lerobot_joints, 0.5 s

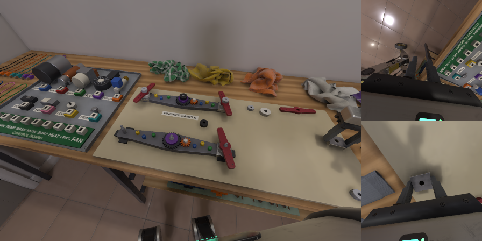R joints 116 106 -122 95 -97 84 25, 276 -575 871, 0 0 -100, 54 84 0, 46. L joints 98 96 -83 119 -83 104 -73, 301 430 1014, 0 0 -100, 100 -10 0, 24. Torso joints 397. Base. Head -10 49. Camera 117 -13 1267, 64 -11 -76, -17 -99 0
{"right_j1.pos": 115.7, "right_j2.pos": 105.8, "right_j3.pos": -121.8, "right_j4.pos": 95.1, "right_j5.pos": -97.5, "right_j6.pos": 83.9, "right_j7.pos": 24.7, "right_grip.pos": 42, "left_j1.pos": 98.5, "left_j2.pos": 96.4, "left_j3.pos": -83.0, "left_j4.pos": 118.6, "left_j5.pos": -83.3, "left_j6.pos": 104.0, "left_j7.pos": -72.7, "left_grip.pos": 22, "t1.pos": 397.2, "forward.pos": 0.0, "left.pos": 0.0, "turn_left.pos": 0.0, "pan.pos": -9.7, "tilt.pos": 49.4}

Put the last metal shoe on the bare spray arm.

{"right_j1.pos": 119.5, "right_j2.pos": 105.3, "right_j3.pos": -115.4, "right_j4.pos": 108.0, "right_j5.pos": -96.3, "right_j6.pos": 95.3, "right_j7.pos": 25.1, "right_grip.pos": 32, "left_j1.pos": 98.1, "left_j2.pos": 96.6, "left_j3.pos": -83.4, "left_j4.pos": 118.8, "left_j5.pos": -83.6, "left_j6.pos": 103.4, "left_j7.pos": -72.8, "left_grip.pos": 22, "t1.pos": 400.3, "forward.pos": 0.0, "left.pos": 0.0, "turn_left.pos": 0.0, "pan.pos": -9.6, "tilt.pos": 49.4}
